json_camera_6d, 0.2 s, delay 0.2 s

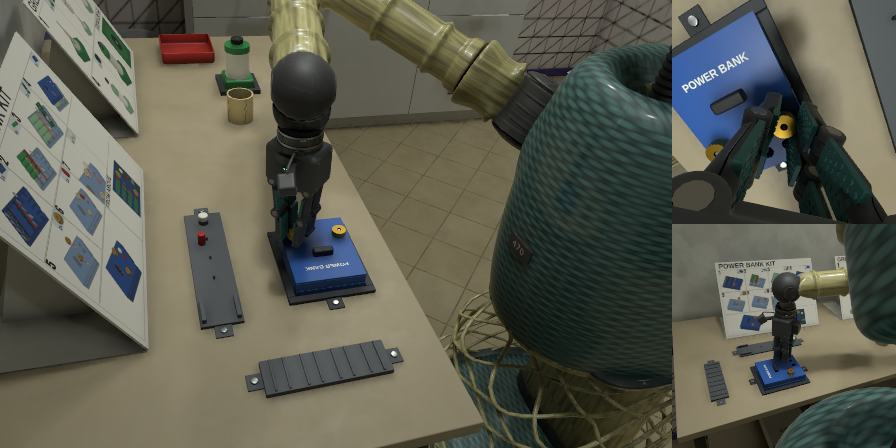R -63 4 869, -9 78 62, -89 -34 31, 17. Camera 609, 9 -78 -62
{"arm": {"position": [-0.063, 0.004, 0.869], "rotation": [-0.450, 0.522, -0.724, -0.888, -0.343, 0.305], "gripper": 0.017}}

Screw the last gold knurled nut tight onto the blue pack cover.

{"arm": {"position": [-0.063, 0.008, 0.872], "rotation": [-0.611, 0.445, -0.654, -0.786, -0.437, 0.437], "gripper": 0.000}}
